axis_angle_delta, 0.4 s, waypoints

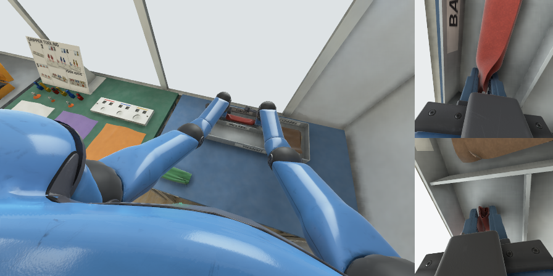R 733 -106 25, 34 0 -94, -94 0 -34, 21. L 733 108 25, 34 0 -94, -94 -1 -34, 22. Base. Camera 95 20 805, 49 15 -86, 29 -96 0

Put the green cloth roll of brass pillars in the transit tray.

right position: 0.2 0.1 0.2; gripper: 3.6
left position: 0.1 0.0 0.3; gripper: 4.7
base: 0.0 0.0 0.0
